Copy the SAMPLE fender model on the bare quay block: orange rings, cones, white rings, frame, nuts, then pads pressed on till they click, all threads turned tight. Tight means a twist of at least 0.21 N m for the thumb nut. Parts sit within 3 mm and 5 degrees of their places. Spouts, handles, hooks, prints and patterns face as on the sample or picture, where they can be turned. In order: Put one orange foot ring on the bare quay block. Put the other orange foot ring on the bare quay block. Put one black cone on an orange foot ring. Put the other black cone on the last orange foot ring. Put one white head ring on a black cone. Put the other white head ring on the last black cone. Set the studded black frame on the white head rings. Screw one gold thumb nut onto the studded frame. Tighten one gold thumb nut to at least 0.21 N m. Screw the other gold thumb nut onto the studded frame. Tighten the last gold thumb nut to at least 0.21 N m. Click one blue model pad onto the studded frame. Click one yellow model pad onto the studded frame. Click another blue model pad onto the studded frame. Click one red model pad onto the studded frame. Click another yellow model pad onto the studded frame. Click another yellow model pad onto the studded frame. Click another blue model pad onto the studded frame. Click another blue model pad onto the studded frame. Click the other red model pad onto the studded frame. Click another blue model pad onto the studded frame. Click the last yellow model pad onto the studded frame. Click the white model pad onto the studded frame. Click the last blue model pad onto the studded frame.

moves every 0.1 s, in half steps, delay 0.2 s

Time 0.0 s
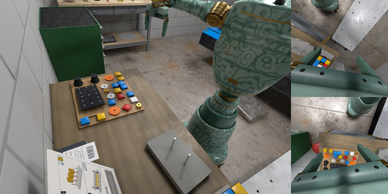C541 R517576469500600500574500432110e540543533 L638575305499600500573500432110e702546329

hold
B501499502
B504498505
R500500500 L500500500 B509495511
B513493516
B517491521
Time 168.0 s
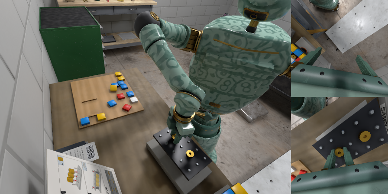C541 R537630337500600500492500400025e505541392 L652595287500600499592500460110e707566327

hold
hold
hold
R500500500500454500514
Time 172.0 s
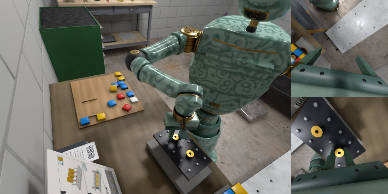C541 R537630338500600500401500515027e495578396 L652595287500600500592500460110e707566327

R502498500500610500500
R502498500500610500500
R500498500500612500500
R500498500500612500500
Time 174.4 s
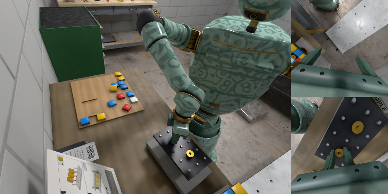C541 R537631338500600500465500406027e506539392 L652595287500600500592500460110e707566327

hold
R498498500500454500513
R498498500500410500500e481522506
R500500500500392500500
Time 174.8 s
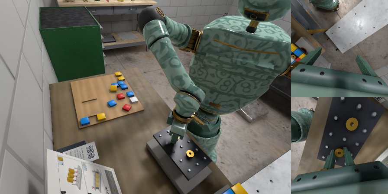C541 R537631338500600500467500406029e505540392 L652595287500600500592500460110e707566327

R502500500500390500500
R502500500500392500500
R500500500500392500500
R502500500500392500500
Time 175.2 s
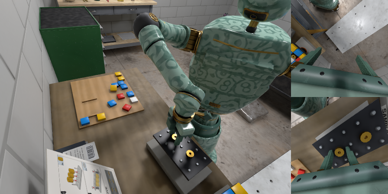C541 R537631337500600500552500415040e501547393 L652595287500600500592500460110e707566327

R502498500500392500500
R502498500500392500500
R502500500500392500500
R502500500500392500500
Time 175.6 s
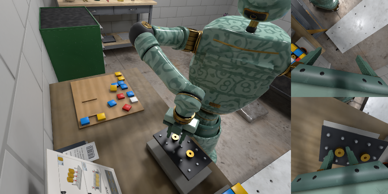C541 R537631337500600500598500479040e498555394 L652595287500600500592500460110e707566327

R502500502500392500500
R502500502500392500500e496522500
R502500502500392500500
R502498502500392500500
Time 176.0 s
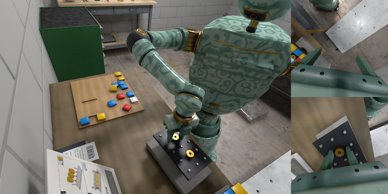C541 R537631337500600500588500547040e496561394 L652595287500600500592500460110e707566327

R502498502500392500500
R502500502500392500500
R502500502500392500500
R500500502500392500500
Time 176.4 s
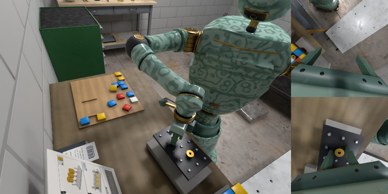C541 R537631337500600500517500598040e495567394 L652595287500600500592500460110e707566327

R500500504500392500500
R500500504500392500500
R500498502498390500500
R500498502498390500500
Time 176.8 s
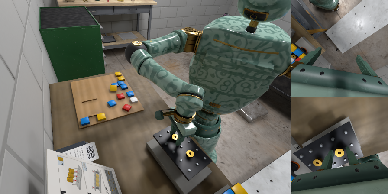C541 R537631338500600500450500586040e495573395 L652595287500600500592500460110e707566327

R498500502500392500500
R498500502500392500500
R500500500500400500500
R500500500500438500500
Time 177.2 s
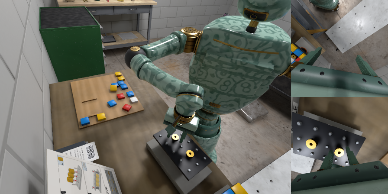C541 R537631338500600500403500523040e495579395 L652595287500600500592500460110e707566327

R500498502500484500461
R502498502500540500500
R502498500500586500500
R502500500500606500500
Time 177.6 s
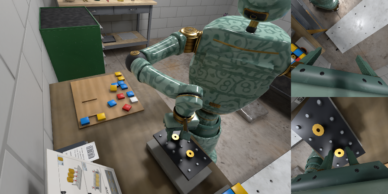C541 R537631338500600500400500498025e495580395 L652595287500600500592500460110e707566327

R502500500500608502500
R502500500500608502500
R502500500500608500500
R500500500500608500500
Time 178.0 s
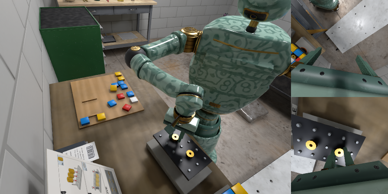C541 R537631338500600500428500570025e495574395 L652595287500600499592500460110e707566327

R500500500500608500500
R500500500500608500500
R500500500500608500500
R500500500500608500500
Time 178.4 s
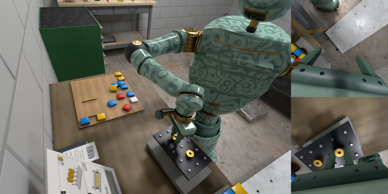C541 R538631337500600500500500600025e495568395 L652595287500600500592500460110e707566327

R498500500500608500500
R498500500500608500500
R498500500500608500500
R498500500500608500500
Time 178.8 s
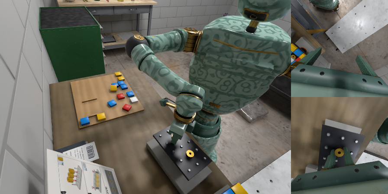C541 R537631337500600500572500569025e496562394 L652595287500600500592500460110e707566327

R498500502500610500500
R498500502500610500500
R498500502500608500500e512462497
R498500502500608500500
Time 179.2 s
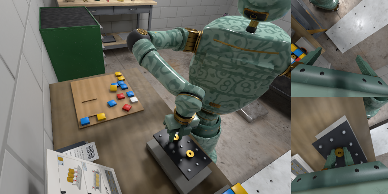C541 R537631337500600500600500505025e497556394 L652595287500600500592500460110e707566327

R498500502500608500500
R498500502500608500500
R498500504500608500500
R500500504500608500500
